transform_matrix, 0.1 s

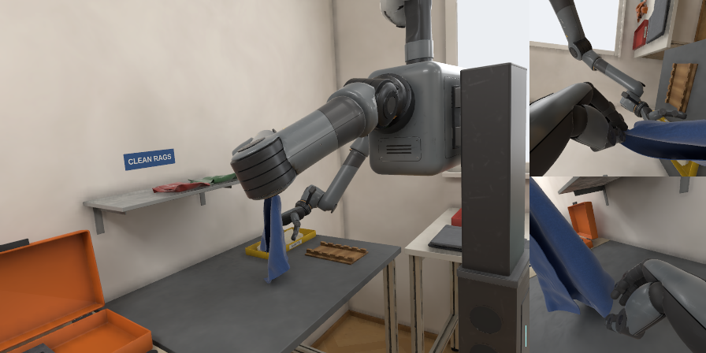R 532 -15 111, -46 59 -66, 79 62 1, 24, tips 17 26 124, 25 67 124, 6 67 124, -14 68 121. L 480 92 317, 62 -40 -67, 33 91 -24, 0, tips 13 -40 124, 24 -51 124, 6 -51 126, -13 -48 121. Base. Camera -295 928 502, 69 -71 -13, -72 -69 -8
right matrix: -0.412 0.787 -0.459 0.532 0.517 0.617 0.593 -0.015 0.750 0.007 -0.661 0.111; gripper: 0.024; thumb: 0.017 0.026 0.124; index: 0.025 0.067 0.124; middle: 0.006 0.067 0.124; ring: -0.014 0.068 0.121
left matrix: -0.710 0.330 0.622 0.480 0.076 0.914 -0.399 0.092 -0.700 -0.236 -0.674 0.317; gripper: 0.000; thumb: 0.013 -0.040 0.124; index: 0.024 -0.051 0.124; middle: 0.006 -0.051 0.126; ring: -0.013 -0.048 0.121
base: 0.000 0.000 0.000

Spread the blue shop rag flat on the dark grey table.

right matrix: -0.418 0.782 -0.463 0.530 0.514 0.623 0.589 -0.019 0.749 0.008 -0.663 0.110; middle: 0.006 0.068 0.124
left matrix: -0.684 0.339 0.646 0.477 0.058 0.908 -0.415 0.087 -0.728 -0.246 -0.640 0.315; thumb: 0.021 -0.073 0.108; index: 0.022 -0.034 0.116; middle: 0.006 -0.039 0.119; ring: -0.012 -0.048 0.121
